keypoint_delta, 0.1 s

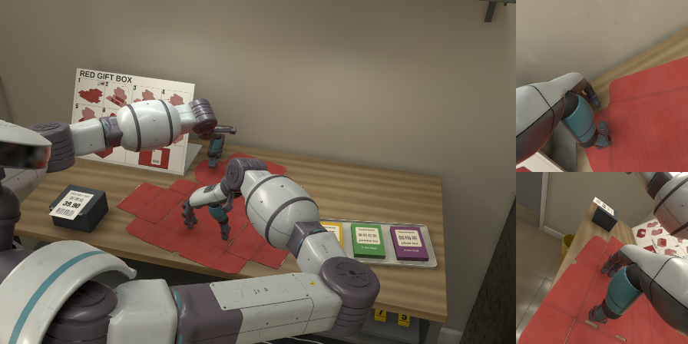R -122 1016 1128, 2 100 3, -89 0 46, 88, tips 21 4 153, 30 111 154, 6 113 154. L -123 1047 1499, -2 100 -8, -13 -9 -99, 22, tips 24 -28 134, 25 -87 135, 9 -54 91. Base. Camera 1057, 1 59 81, 100 -2 0

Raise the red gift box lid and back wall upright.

R500500496493500504506500497t500501500i500499500m500497500 L501511500499500497500500506t500503499i499496500m500499501 B500500500
